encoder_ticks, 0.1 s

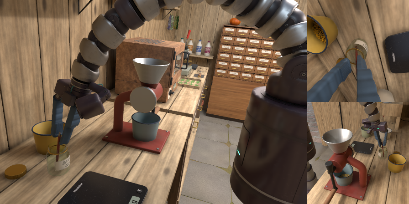R joints 13 21 -23 15 -149 -12 106, 696 180 125, 27 12 -96, -95 17 -24, 18. Torso joints 378. Camera 272 741 522, 23 -91 -35, -96 -27 9
2200,2286,1791,2222,353,1917,3260,18,378

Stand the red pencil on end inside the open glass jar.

2200,2286,1792,2222,351,1916,3261,18,378
